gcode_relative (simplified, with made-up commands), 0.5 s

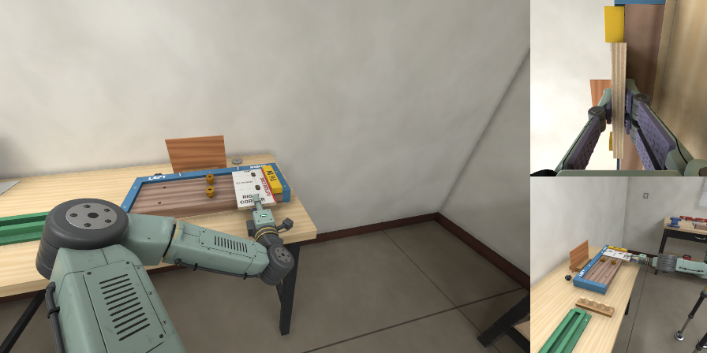R 778 -165 62, 100 -8 1, 1 0 -100, 11. Base. Camera 242 -27 492, 82 -26 -52, -30 -95 0

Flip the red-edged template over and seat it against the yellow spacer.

G91 G1 X3.0 Y-1.2 Z-0.6 A0.0 B0.3 C-0.2 S35.6
